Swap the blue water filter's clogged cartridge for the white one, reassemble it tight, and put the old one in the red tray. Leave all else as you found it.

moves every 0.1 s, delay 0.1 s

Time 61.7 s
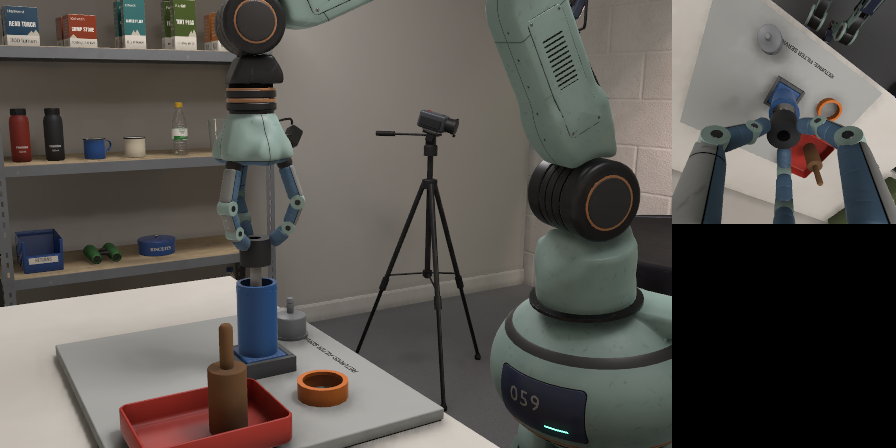C511 R479545459500600500551500414034t500475646i521512646m479512646e557456484

R500511500
R500508500
R500505500
hold
hold
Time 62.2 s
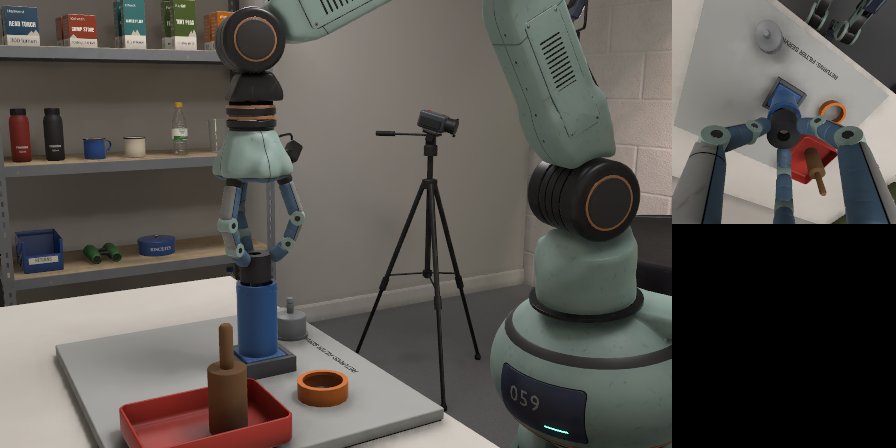C511 R479550459500600500551500414034t500475646i521512646m479512646e556457484

hold
R501500500
R501502500
R501505499
R500509499
R500512500m510493496
R500514500
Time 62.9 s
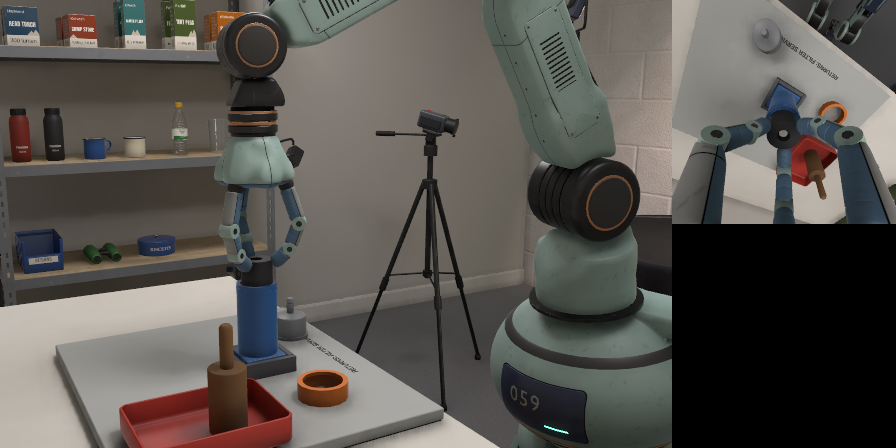C511 R479553459500600500551500414034t500475646i521512646m479512646e555457483

R500510500
hold
hold
R500500501t500507498i492495497m509495497
R500499500t500502499i497498499m503498499
R500499500t500499500i501501500m499500500
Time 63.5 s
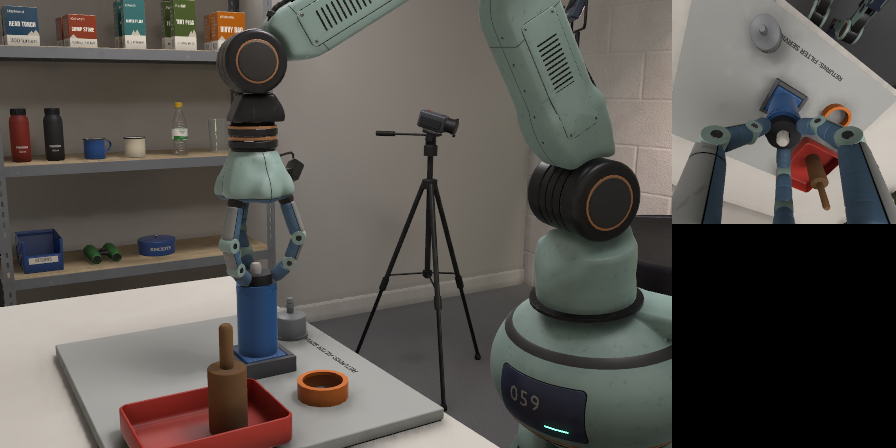C511 R479556459500600500551500414034t500475646i521512646m478512646e554457483

R500497500t500497500i503502500m497501500
R500487500t500495500i504503500m496503500
R501477503t500487500i511506500m488507500
R505475516t500490500m490506500
R508480531
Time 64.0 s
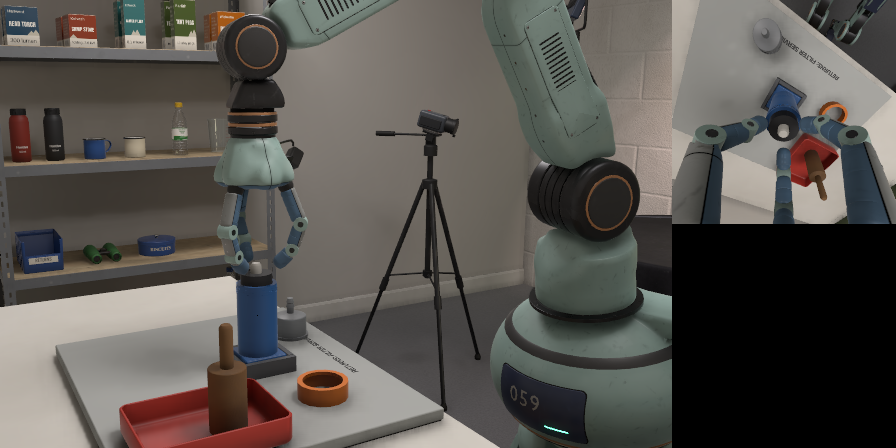C511 R479550459500600500551500414046t500468646i526516646m473515647e556456484

R511489542
R512500545
R512512543
R511524537
R508535527
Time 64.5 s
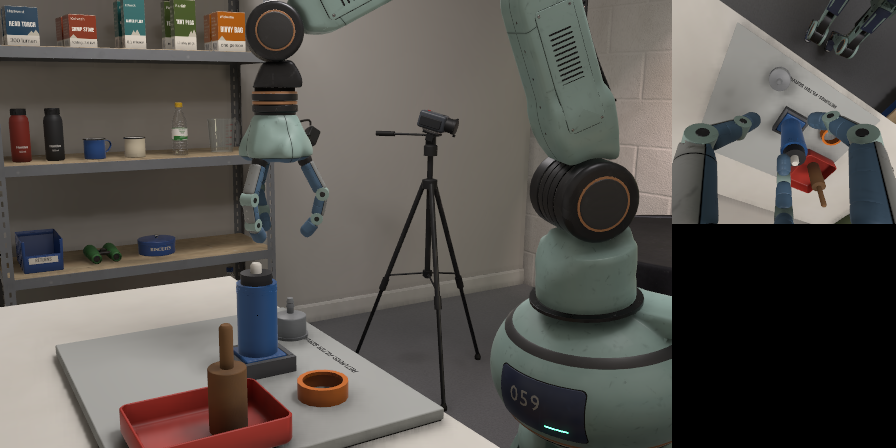C511 R485547480500600499551500414062t500461646i533519646m466519647e564452490

R505540516
R502536508
R501528503
R501516501
hold
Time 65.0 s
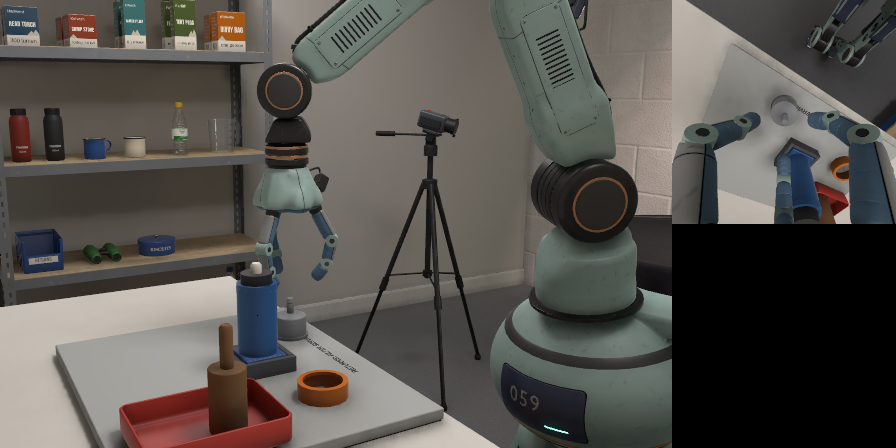C511 R487565488500600500551500414062t500461646i534519646m466519647e559454491

hold
hold
R500511499
R500522499
R500527499
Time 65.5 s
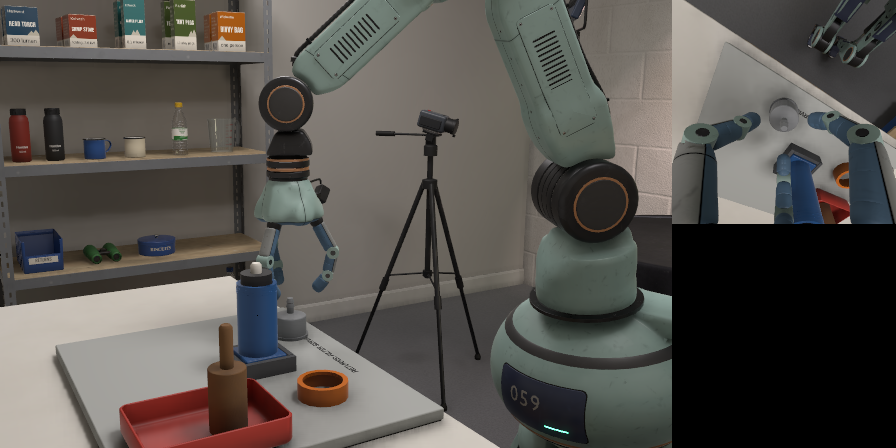C511 R487571488500600500551500414062t500461646i534519646m466519647e555455490

R500527499
R501522499
R501515499
R500508500
hold
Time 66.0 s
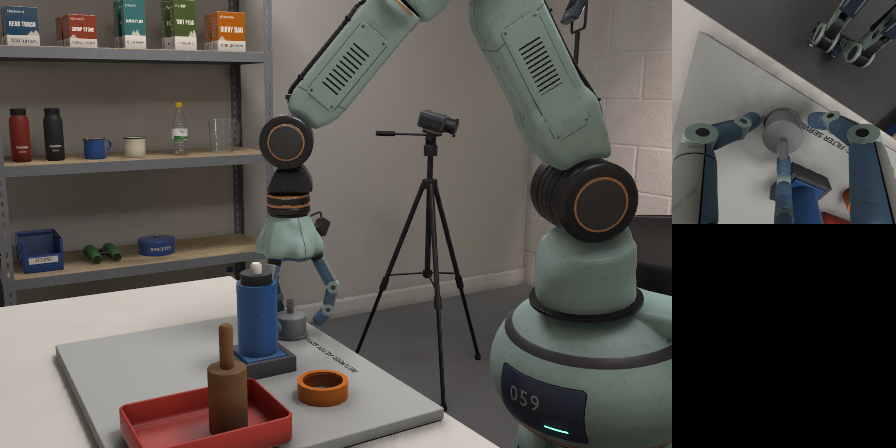C511 R487581488500600500551500414062t500461646i534519646m466519647e550458489

hold
hold
Rt500504500i496498500m505498500
hold
Rt500504500m505498500
Rt500504500i497498500m505497500
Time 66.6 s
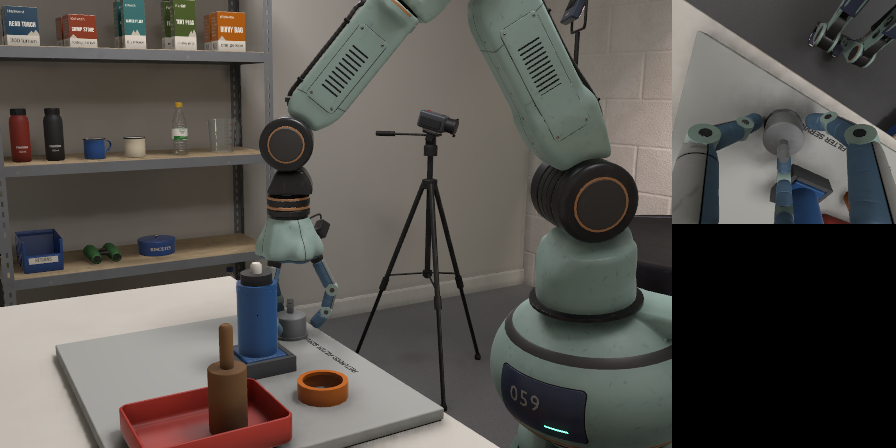C511 R487582488500600500551500414055t500465646i531518646m470518647e549459489

Rt500504500i497498500m504497500
Rt500504500i497498500m504497500
Rt500504501i497498501m504497500
Rt500504501i497498501m505498500
Rt500499500i496498500m501500500
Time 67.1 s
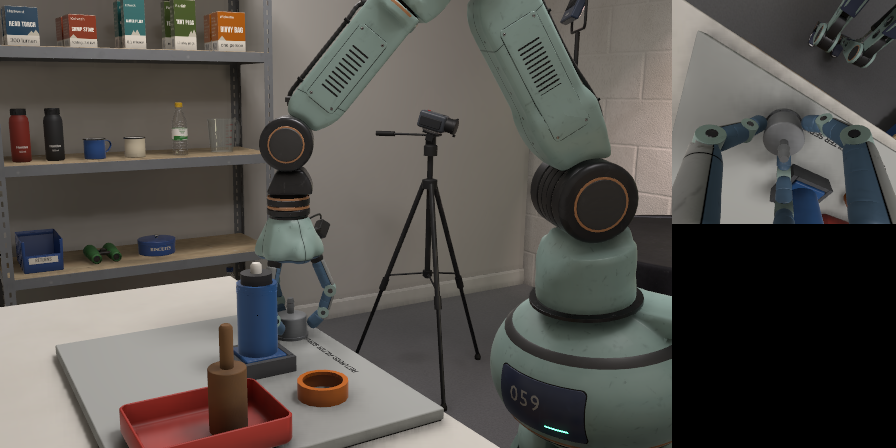C511 R487582488500600500551500414044t500470647i527515647m475514647e549459489

Rt500502499i499499499m501499499
Rt500508497i492495497m509494497
Rt500515495i485491494m517490493
Rt500519493i479488490m522487489
hold
R500494500
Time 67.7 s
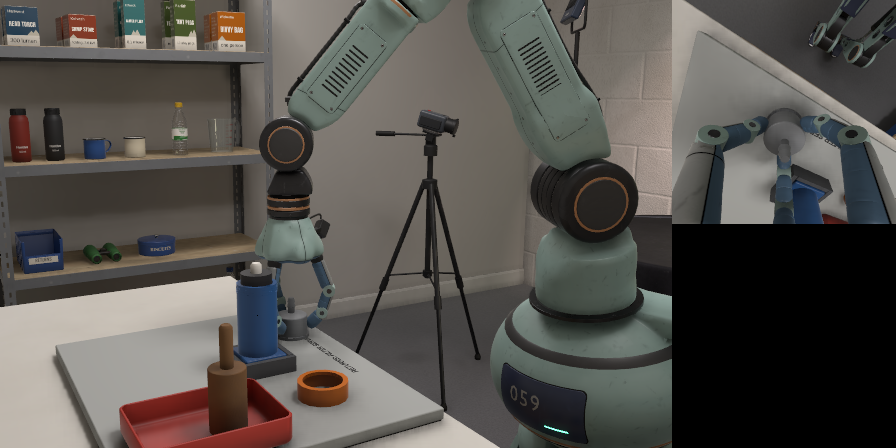C511 R487582488500600500551500414040t500472646i525515646m477513646e549459489

R500484500m520488490
R500472500
R500460499
R499453497
R498451495
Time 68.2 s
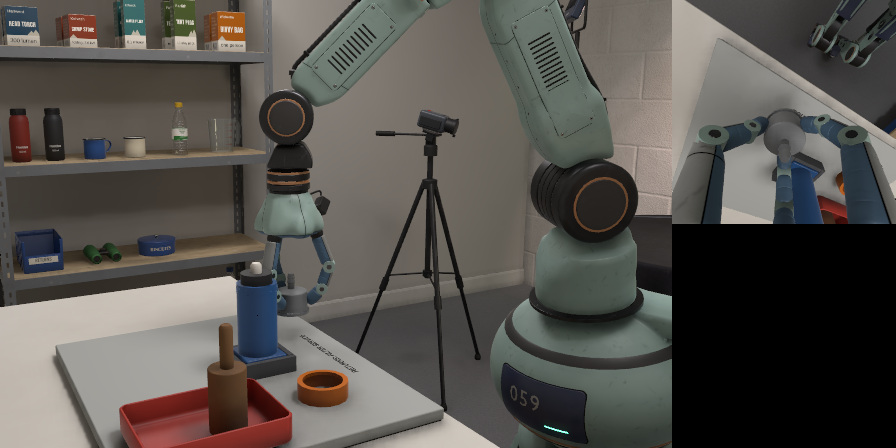C511 R487570488500600500551500414040t500472646i525515646m477513646e556455490

R496451490
R494453483
R492463473
R489477462
R486491455
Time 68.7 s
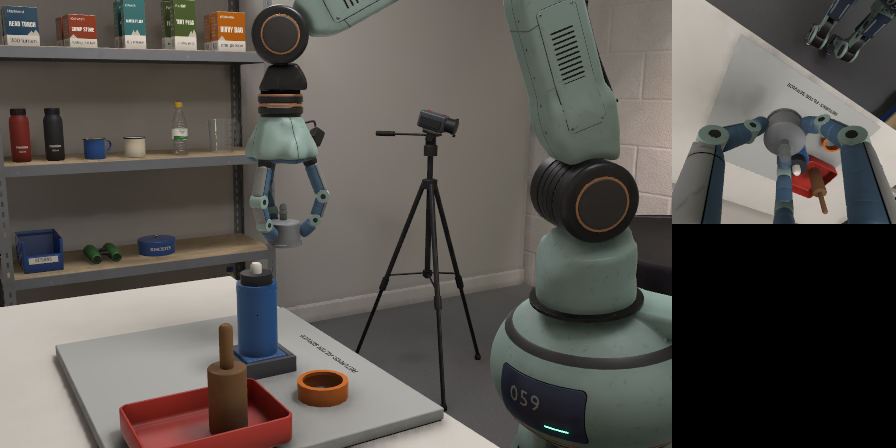C511 R485545480500600500551500414039t500472646i525515646m477513646e565451490

R486502455
R489509464
R493513476
R497514489
R499512496
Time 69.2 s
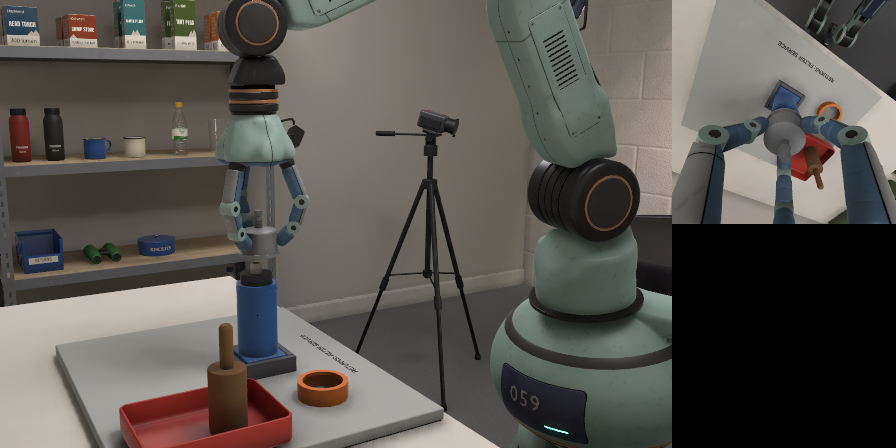C511 R479547460500600500551500414039t500472646i525515646m477513646e556456484

R500508499
hold
hold
hold
R500501500
R499502500i480487491
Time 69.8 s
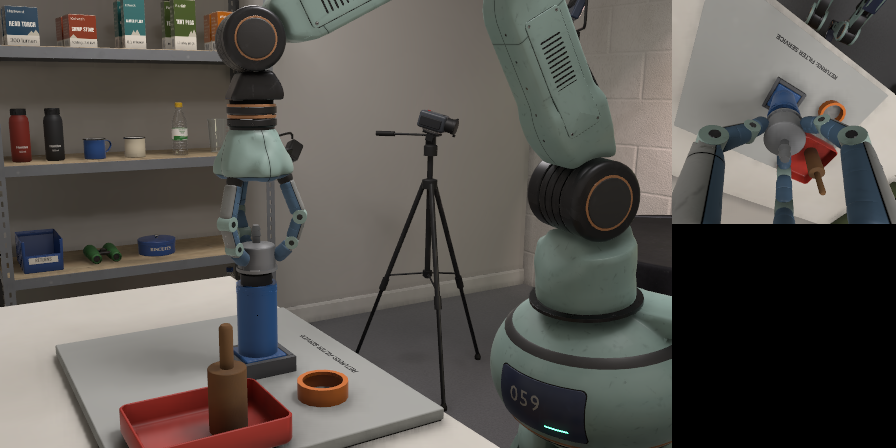C511 R479549459500600500551500414039t500472646i525515646m477513646e556456484

R499504499
R500506500
R500509500
R500509500
R500506500
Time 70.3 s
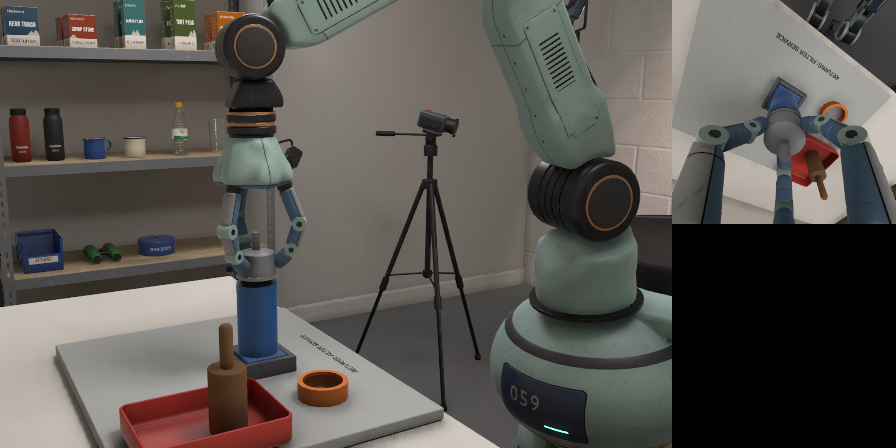C511 R479552459500600500551500414039t500472646i525515646m477513646e555457483

hold
hold
R500500500t500513495i485490493m516491493
Rt500504498i495496498m506497498
R500499500t500499500i501501500m499500500
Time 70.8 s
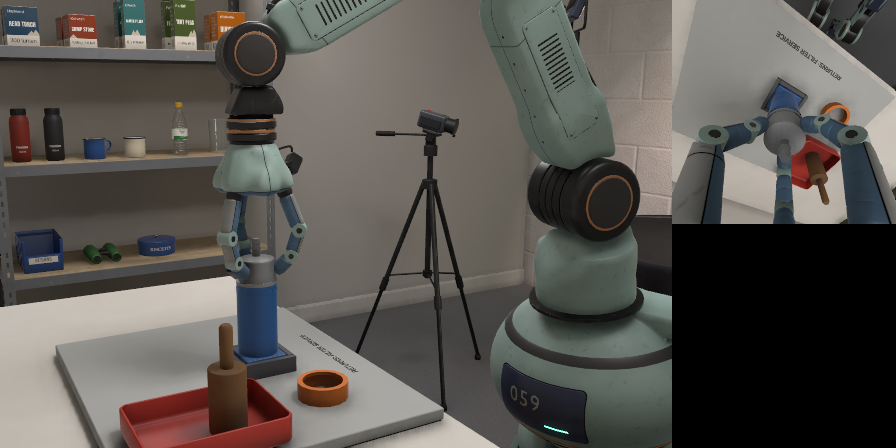C511 R479554459500600500551500414040t500472646i525515646m477514646e554457483

R500496500t500497500i502502500m497501500
R500485500t500496500i504503500m496502500
R501472499t500484500i514508500m485509500
R508464492t500486500i511506500m487508500
R517464482t500491500m490506500
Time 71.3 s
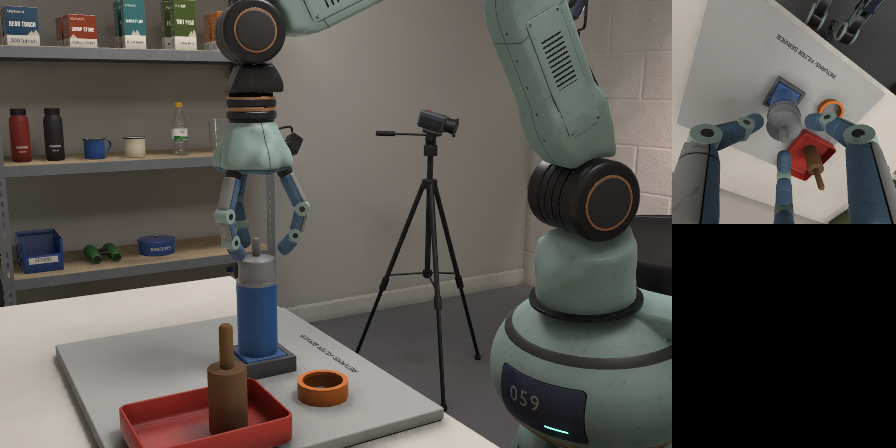C511 R479545458500600500551500414060t500461647i533520647m468518647e557456484

R527478472i502501500
R533496466m499500500
R532516467
R528531472
R520543481
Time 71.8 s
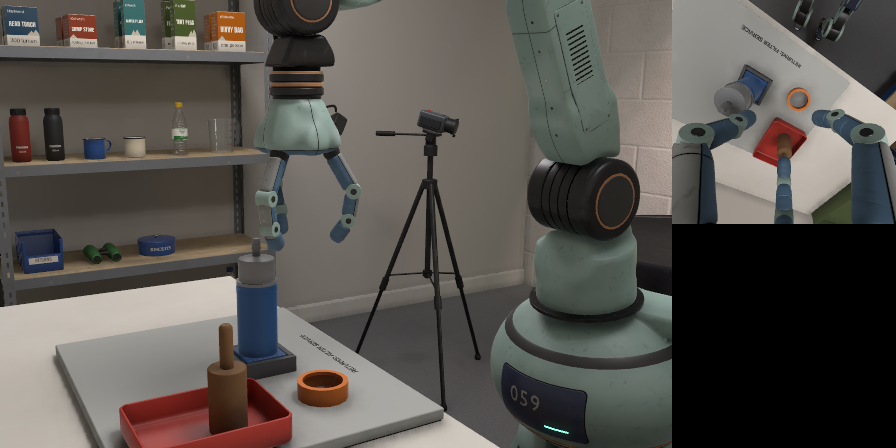C511 R494542443500600500551500414072t500456647i538522647m462522647e566453483

R513549488
R507552493
R504552496
R502544498
R501533499
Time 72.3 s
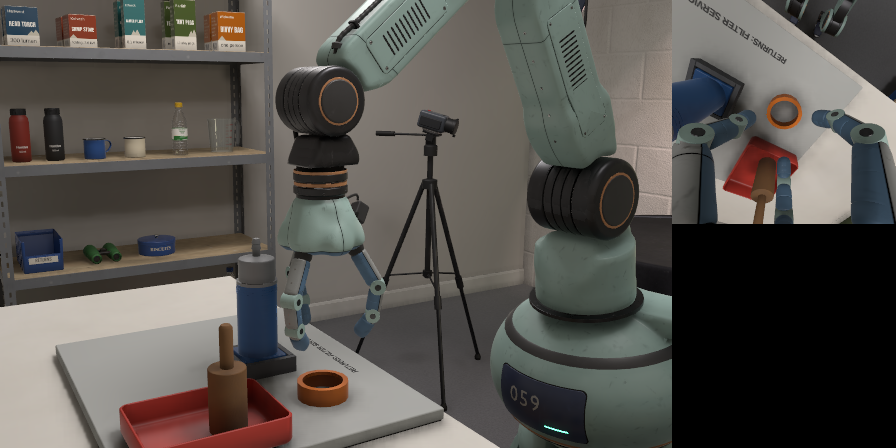C511 R500571437500600500551500414072t500456647i538522647m462522647e558458476

R501518500
hold
hold
R500500500
R500502500
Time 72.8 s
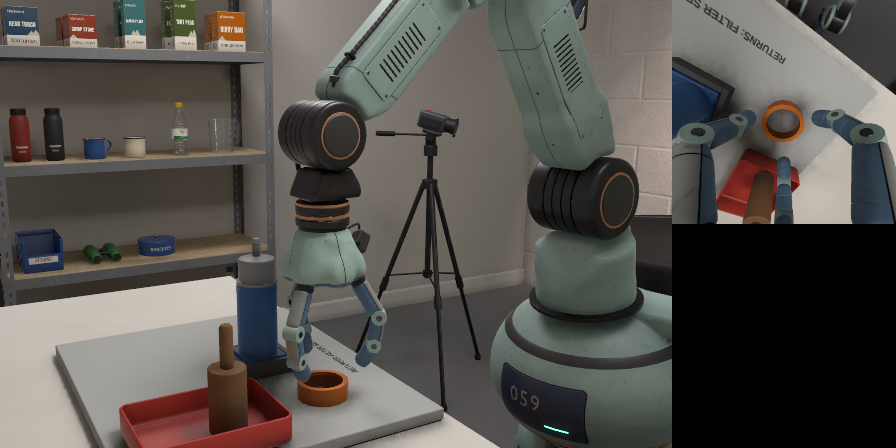C511 R500575437500600500551500414072t500456647i538522647m462522647e556459475

R500510500
R500518500
R500519500
R500514500
R500508500
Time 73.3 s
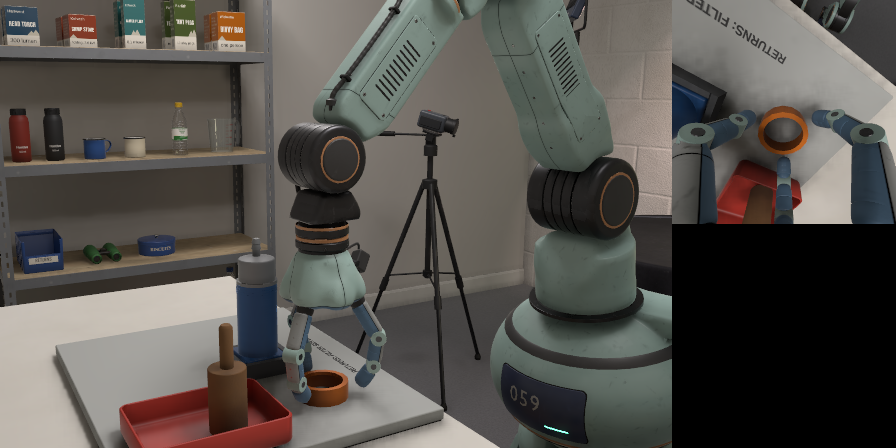C511 R500583437500600500551500414072t500456647i538522647m462522647e553461472

hold
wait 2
Rt500505500i496497500m504498500
hold
Rt500505500i496497500m504498500
Rt500505500i496498500m505497500
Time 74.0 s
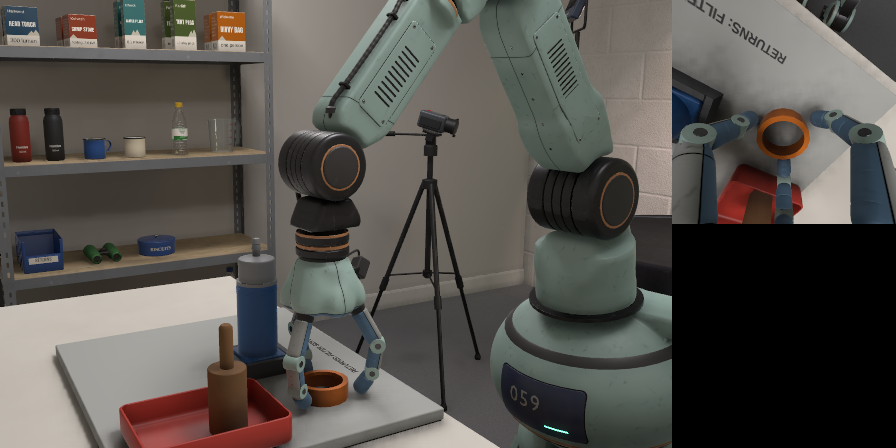C511 R500584437500600500551500414066t500460647i536520647m464521647e552462472

Rt500505500i496498500
Rt500505500i496498500m505497500
Rt500501500i496498500m501500500
Rt500501500i499500500m501499500
Rt500513496i485492495m515491495
Rt500524491i472484487m529483486
Rt500531486i463479479m538478478
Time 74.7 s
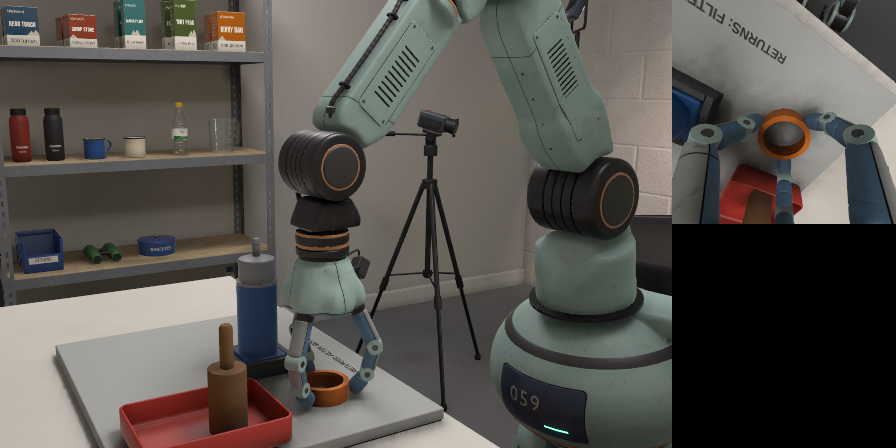C511 R500584437500600500551500414054t500466646i530517646m469518647e552462472

Ri464479479
R500495500
R500485500
R500473500500499500500
R499463501500498500500
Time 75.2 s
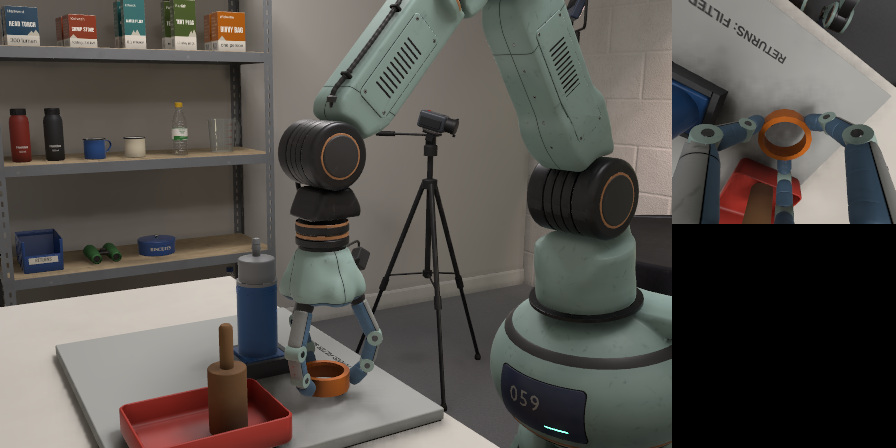C511 R500577437500600500551500414052t500467646i530517646m470518646e555459474

R498456501500494500500
R498453502500487500500
R496451504500481500500
R493452506501477499500
R489454510501474499500
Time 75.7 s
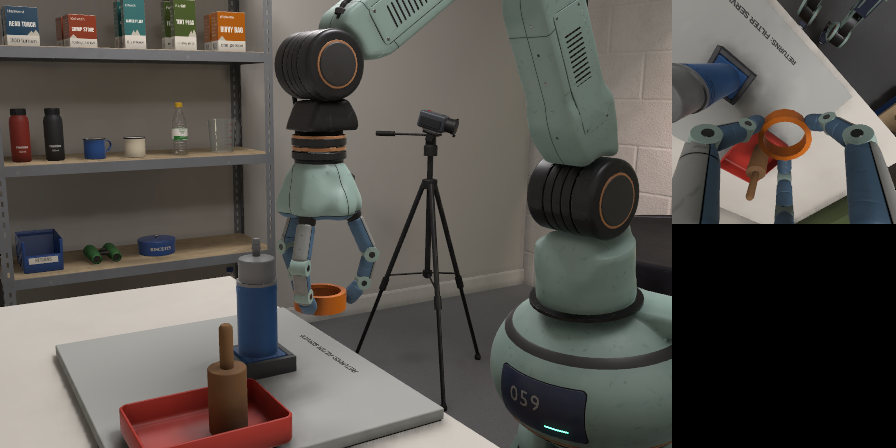C511 R499555439500600500569500427052t500467646i530517646m470518646e563454480

R484458515500473500500
R478468523500472500500
R472484530500471500500
R468498532500472500500
R470508531500474500500
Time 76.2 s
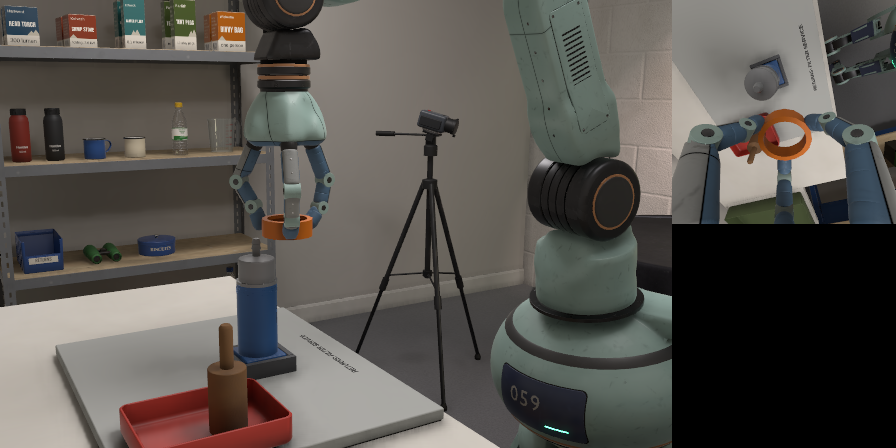C511 R486539452500600500597500476052t500467646i530517646m470518646e563453484

R477514524500476500500
R487517513500479500500
R495515505501485500500
R499511501501492501500
R500507500500497501500
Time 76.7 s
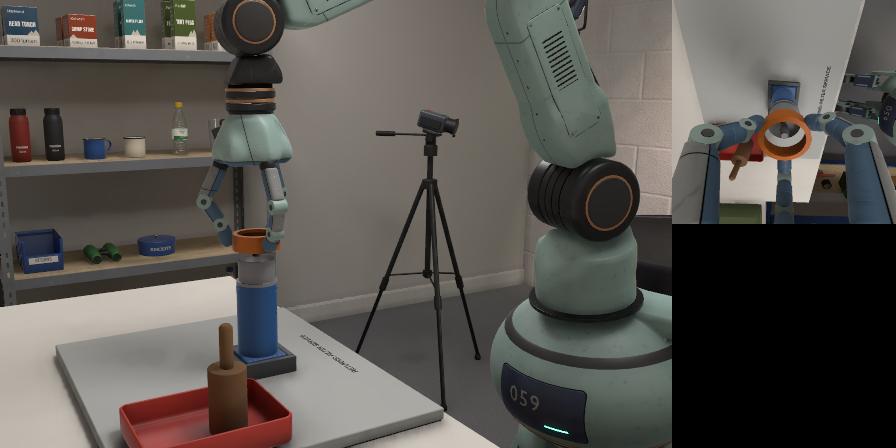C511 R479546459500600500600500508052t500467646i530517646m470518646e557456484

R500504500
R500501500
Rt500528488i463480479m536478479
hold
hold
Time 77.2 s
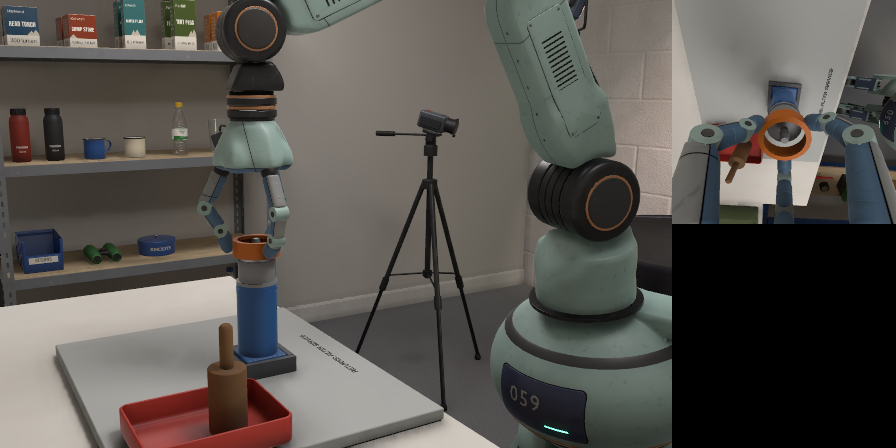C511 R479547459500600500600500509052t500467646i529517646m470518646e557456484

R500502500
R499505500
R499510500
R500514500
R501516500
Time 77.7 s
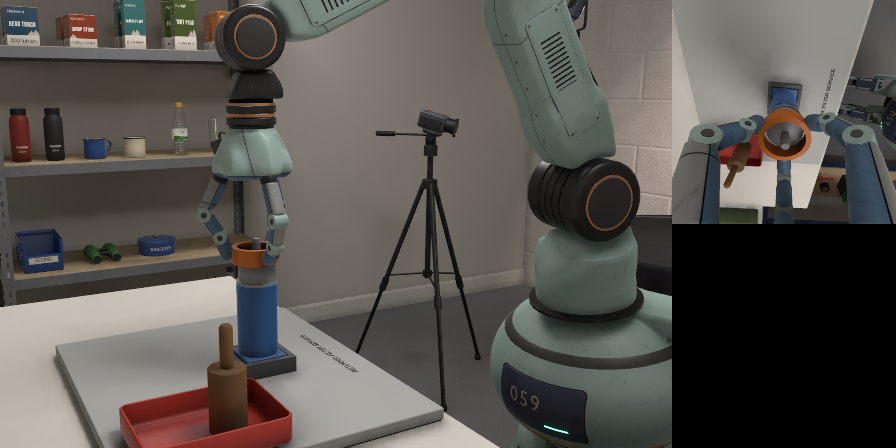C511 R478550459500600500600500509052t500467646i529517646m469518646e556456484

R500515500
R500514500
R500512500500503500500
R500507500500516500500
R500502500500531500500
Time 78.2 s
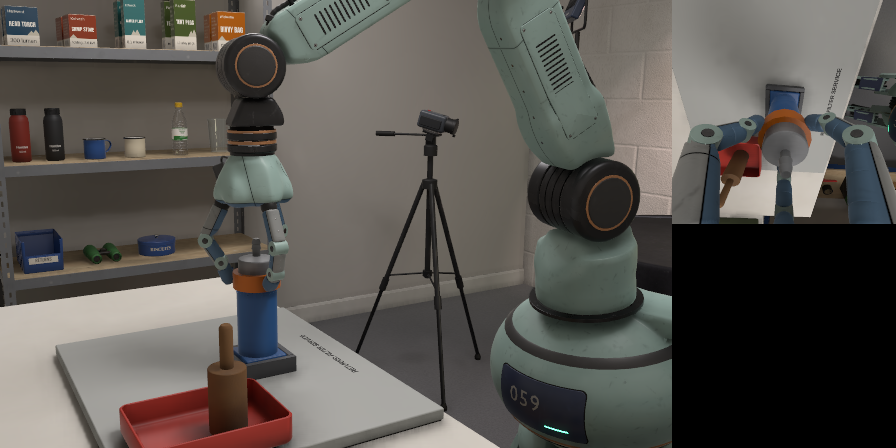C511 R479557459500600500600500499052t500467646i529517646m470518646e553458483

R500501500500543500500
R500501499500551500500
R500501499500554500500
R500501499500555500500
R500501500501556500500
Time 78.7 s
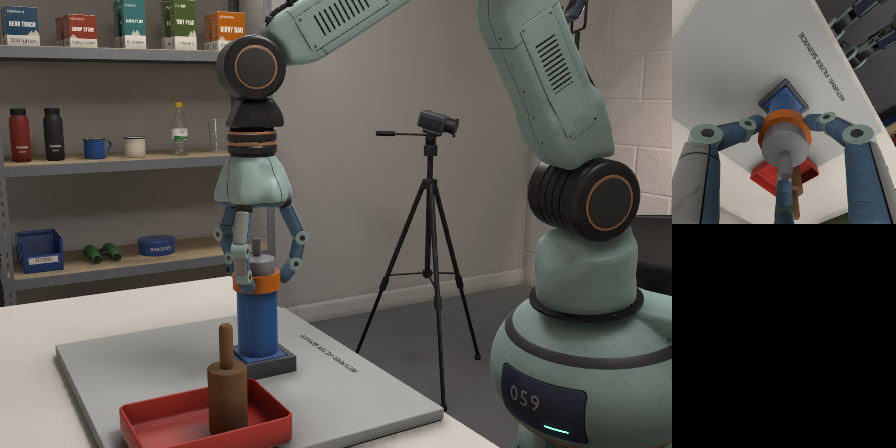C511 R479557459500600500561500420052t500467646i529517646m470518646e553458483

R500501499501555500500
R499501499500555501500
R499501500500556501500
R499501500500556500500
R499501500500555500500
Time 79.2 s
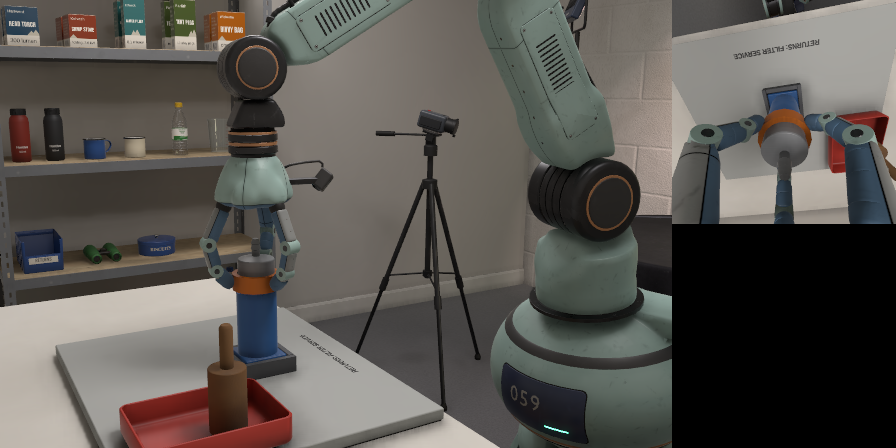C511 R479557459500600500464500407052t500467646i530517646m470518646e553458483

R499501500501555500500
R499501500501555500500
R499501500501555500500
R500501500500555501500
R500501500500555501500
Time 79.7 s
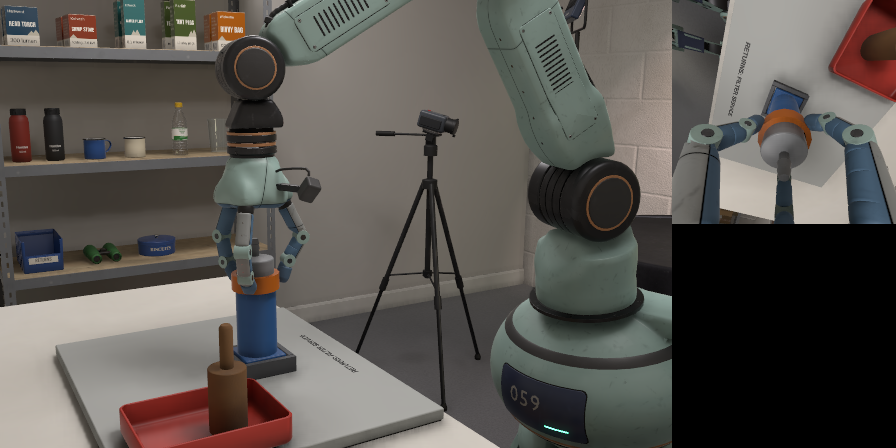C511 R479558459500600500404500471052t500467646i529517646m470518646e553458482

R499501500501556500500
R499501500501554500500
R499501501501554500500
R500501501500555500500
R500501501500555500500i463481479m537480480
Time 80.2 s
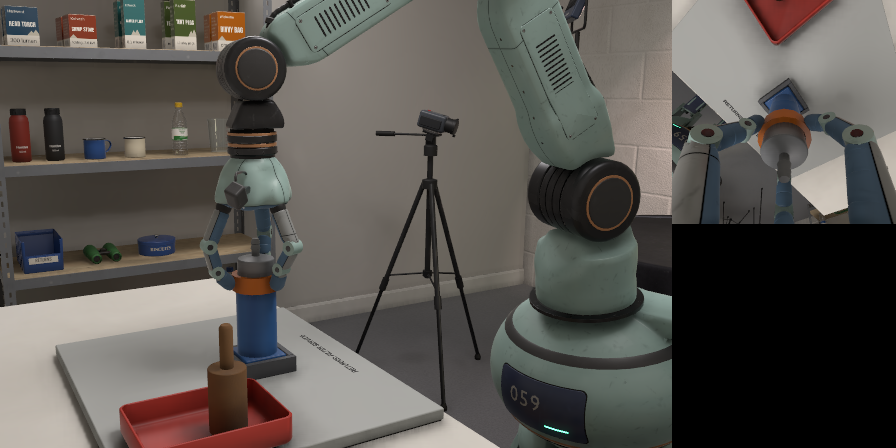C511 R479558459500600500433500574052t500467646i529517646m470518646e553458483

R500501500501555500500
R500501500501555500500
R500501501500554500500
R500501501500554500500
R500501501501554500500
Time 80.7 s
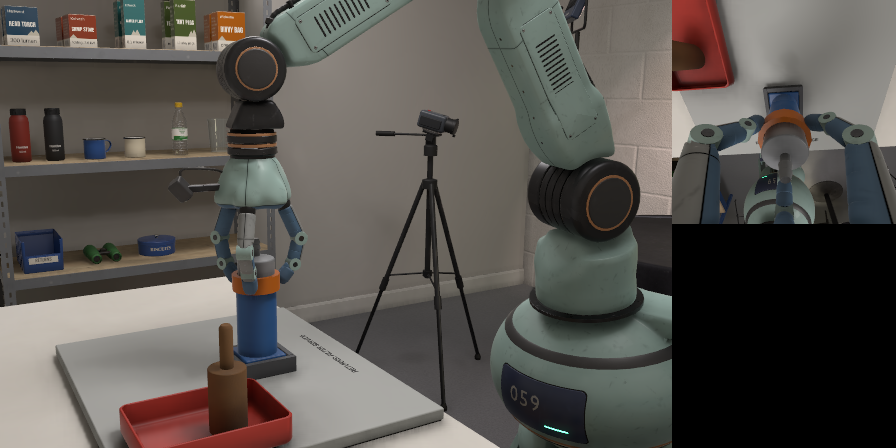C511 R478558459500600500527501596052t500467646i529517646m470518646e553458483

R501501500501554500500
R501501500500548500500
R501501500500539500500
R501501500500523499500
hold
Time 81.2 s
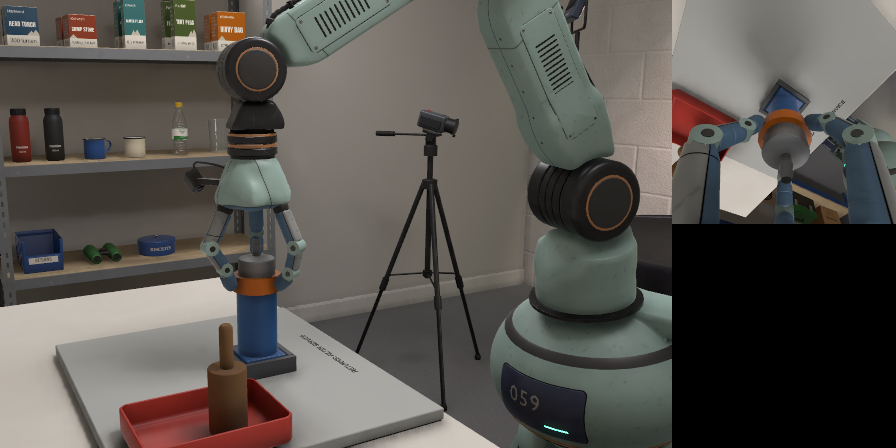C511 R479558459499600500585500552052t500467646i530517646m470518646e553458483

R500501500500501500500
hold
hold
R501501500500499499500t500522492i470485486m529483487
R501501500500497499500t500508498i489495497m510494497
R500501500500495500500t500499500i501500500m499501500
